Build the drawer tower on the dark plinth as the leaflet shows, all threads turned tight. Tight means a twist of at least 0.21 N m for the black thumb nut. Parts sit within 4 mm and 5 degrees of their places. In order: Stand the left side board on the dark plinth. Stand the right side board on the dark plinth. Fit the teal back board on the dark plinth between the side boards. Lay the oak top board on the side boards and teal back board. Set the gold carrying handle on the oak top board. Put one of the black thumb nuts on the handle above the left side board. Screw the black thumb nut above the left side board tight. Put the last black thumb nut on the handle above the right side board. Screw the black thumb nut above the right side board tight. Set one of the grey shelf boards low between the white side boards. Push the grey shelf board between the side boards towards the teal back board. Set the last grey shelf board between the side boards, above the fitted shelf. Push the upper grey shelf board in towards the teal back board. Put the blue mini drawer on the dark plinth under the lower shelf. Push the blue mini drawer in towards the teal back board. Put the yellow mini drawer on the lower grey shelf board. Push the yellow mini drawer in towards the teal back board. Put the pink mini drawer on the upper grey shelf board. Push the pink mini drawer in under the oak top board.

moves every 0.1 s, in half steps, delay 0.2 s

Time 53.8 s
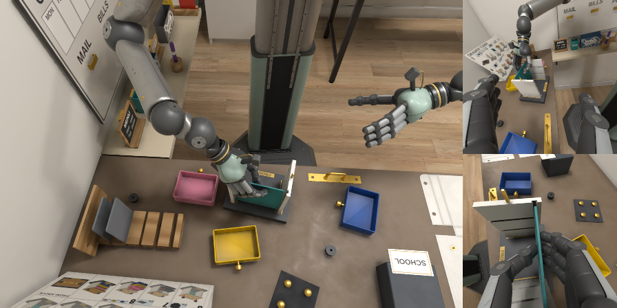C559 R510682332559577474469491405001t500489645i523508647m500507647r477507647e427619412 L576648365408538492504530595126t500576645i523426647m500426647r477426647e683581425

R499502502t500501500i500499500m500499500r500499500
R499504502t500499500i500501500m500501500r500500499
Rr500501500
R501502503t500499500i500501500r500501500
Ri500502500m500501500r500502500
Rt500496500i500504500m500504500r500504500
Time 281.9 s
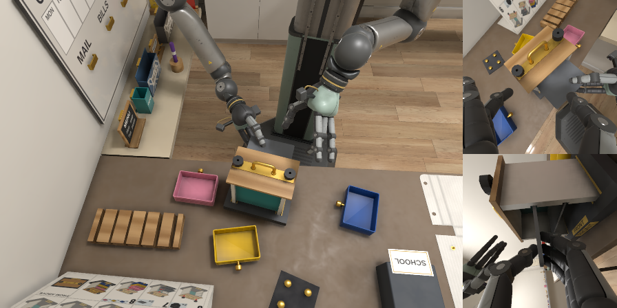C559 R515688369546508412498600508000t500490644i523506646m500507647r477507646e452618455 L537658358457581460455519587089t500554645i523398630m500447647r477398629e622639441

R489498461
R493498469
R498498484
hold
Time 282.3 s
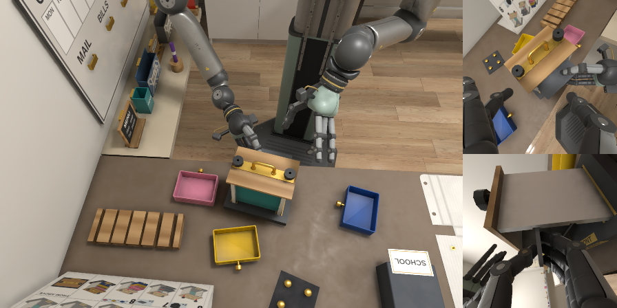C559 R512688362546508412498600508000t500490644i523506646m500507647r477507646e453618452 L537658358457581460455519587089t500554645i523398630m500447647r477398629e622639441

hold
R500500500t500517491i500492496m500489495r500490495
Rt500506498i500497499m500496499r500496499
Rt500499500i500501500m500501500r500501500
R503498499
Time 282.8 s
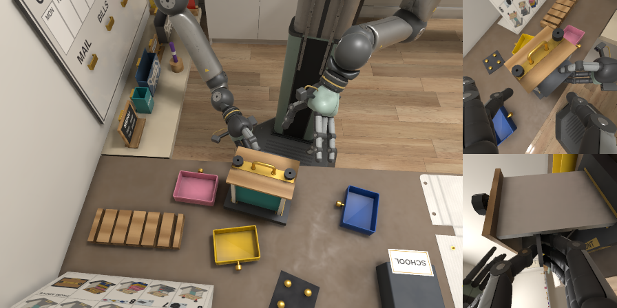C559 R512688360546508412498600508000t500490644i523507646m500507647r477507646e453618451 L537658358457581460455519587089t500554645i523398630m500447647r477398629e622639441

R501498498i500501500m500501500
R502498501t500500499i500501500m500501500r500501500
R502498518t500498500i500503500m500503500r500503500
R502498539t500494500i500506500m500507500r500507500
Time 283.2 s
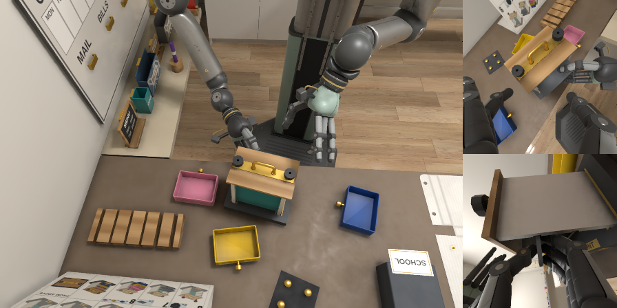C559 R512688360546508412498600508003t500488645i523508646m500508647r477509647e453618451 L537658358457581460455519587089t500554645i523398630m500447647r477398629e622639441

R501498556t500493500i500506500m500507499e488494519
R503498563t500496500m500505499r500504500
R503500557t500499500
R504500545t500501500
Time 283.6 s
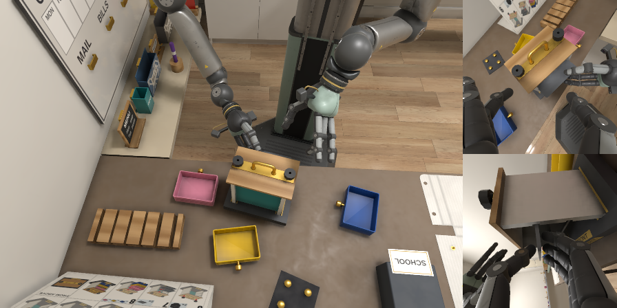C559 R512688369546508412498600508014t500482645i523514646m500514647r477515647e451617456 L537658358457581460455519587089t500554645i523398630m500447647r477398629e622639441

R516494519506500502500i500501500
R527488498510500506500
R534486485510498506500
R537488487512498507500
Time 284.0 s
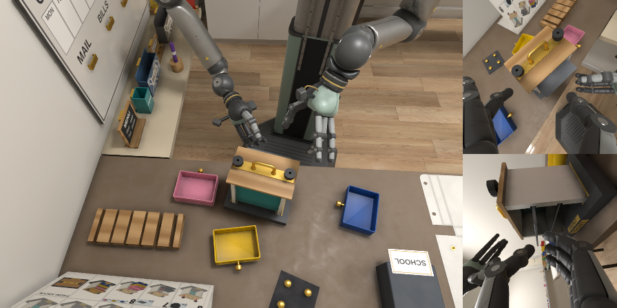C559 R514688376546511412497599511015t500483645i523515646m500516646r477515647e448615457 L537658358457581460455519587089t500554645i523398630m500447647r477398629e622639441

R537486487512500507500
R535486488512500507500
R534486485512500507500
R531486480510500506500
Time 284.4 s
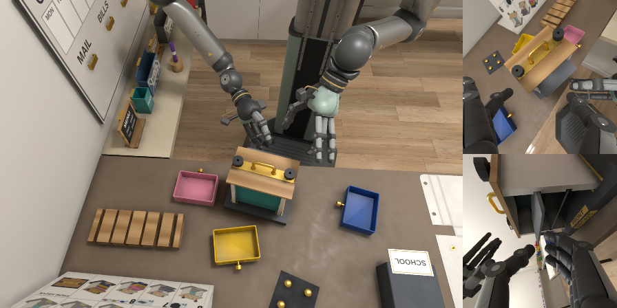C559 R521685372545521413492598520015t500483645i523515646m500516646r477515647e446612454 L537658358457581460455519587089t500554645i523398630m500447647r477398629e622639441

R515490467507498503500
R497496458
R489498457e502492473
R492500467
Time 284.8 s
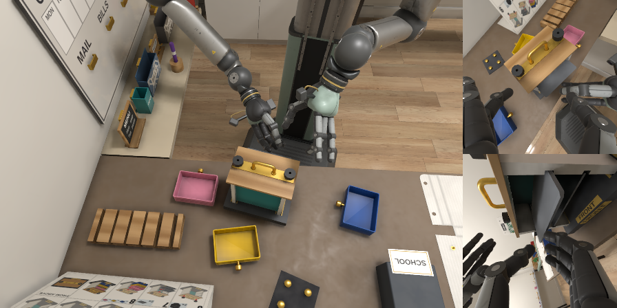C559 R525683366545529415488596526015t500483645i523515646m500516646r477515647e445610449 L537658358457581460455519587089t500554645i523398630m500447647r477398629e622639441

R494498476
R496498488
R498498493
R500498496499502502500
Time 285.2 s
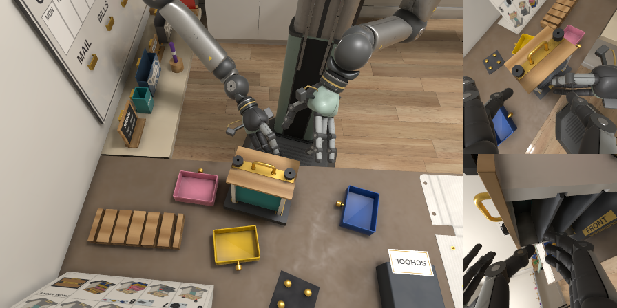C559 R523683360545529416489596527015t500483645i523516646m500516646r477515647e446609446 L537658358457581460455519587089t500554645i523398630m500447647r477398629e622639441

hold
Ri500501501
R499498497
hold
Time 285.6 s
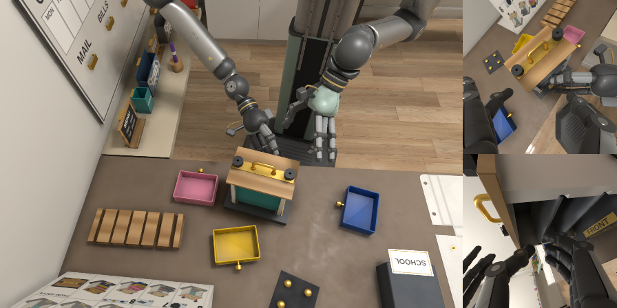C559 R524684359545529415488596527015t500483645i523515646m500516646r477515647e446609446 L537658358457581460455519587089t500554645i523398630m500447647r477398629e622639441

hold
Lt500503500m500497500
Ri500502501 Lt500516498m500484498
Lt500532492i500498498m500467492
Ri500502502 Lt500539484i500497496m500462486r500500499
Lt500533483m500467484
Lt500521486m500480487
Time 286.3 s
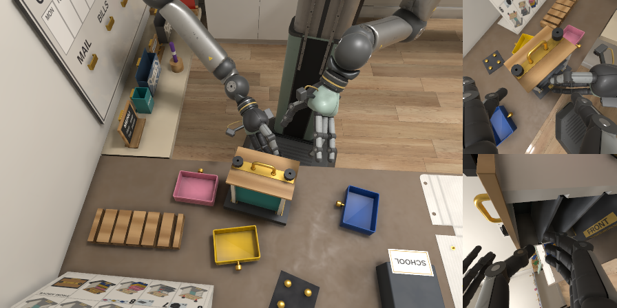C559 R523683359545529415488596527015t500483645i523515646m500516646r477515647e446609446 L537658358457581460455519587126t500574642i523398630m500424643r477398629e622639441

Lt500512491i500496496m500490493
Ri500503501 Lt500508494
Lt500507494
Lt500504496
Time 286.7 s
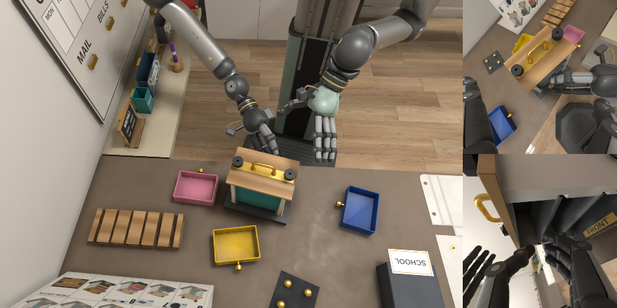C559 R523683359545529415488596527015t500483645i523514647m500516646r477515647e446609446 L537658358457581460455519587126t500597630i523399630m500400630r477399629e622639441

Ri500501500
R503498508t500496500i500505500m500503500r500504500 L510504495500502496500t500496503i500504502m500504503r500504503
R507498520t500493500i500509499m500507500r500507500 L526512484499506487500t500498502i500501500m500501501r500501501
R511500532t500490500i500511499m500510500r500510500 L544522470500510478500t500493506i500503501m500504503r500504503
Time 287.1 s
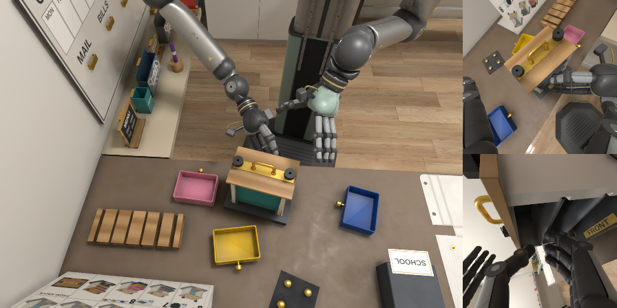C559 R523683359544529415488596527015t500483645i523517647m500516646r477516647e446609446 L537658358457581460456520587126t500602625i523398630m500398629r477399629e622639441

R514498540t500489500i500510499m500511500r500511500 L558534461500514472500t500499501i500499497
R502492539499496504500t500488500i500510500m500511500r500512500 L566540457501516470500t500498501i500496495m500501500r500501500
R477476530498490510500t500487500i500510500m500512500r500512500 L566540459504516469500t500491506i500501499m500504503r500504503
R454464523497484518500t500487500i500511500m500512500r500512500 L556540466504516467500t500500501i500498497m500501500r500501500
